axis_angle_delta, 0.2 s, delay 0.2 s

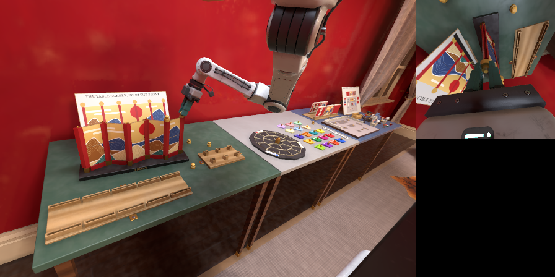R 744 77 238, 4 37 -93, -100 7 -1, 18. Base. Camera -22 456 570, 72 -51 -47, -52 -85 13

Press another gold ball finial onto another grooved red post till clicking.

position: -0.1 0.1 0.2; rotation: -0.82 0.49 0.28 0.4; gripper: 0.0
base: 0.0 0.0 0.0
